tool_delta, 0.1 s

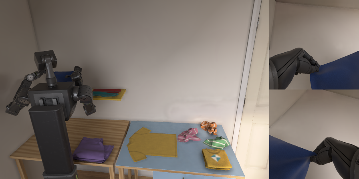R -554 463 1722, -28 52 81, 9 -83 56, 0, tips 9 34 105, 15 41 105, 3 40 106, -11 38 102, -24 40 92. L -793 464 1762, 74 43 52, -10 83 -56, 0, tips 12 -34 106, 20 -40 105, 6 -39 106, -8 -36 47, -18 -35 43. Base. Camera 1906, -2 36 93, 100 5 0

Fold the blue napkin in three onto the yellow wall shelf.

R503521506500499500500t505517493i502489496m501494496r500500500l500500500 L493479500500500499500t501481492i498506497m498508496r500500500l501501501 B500500500
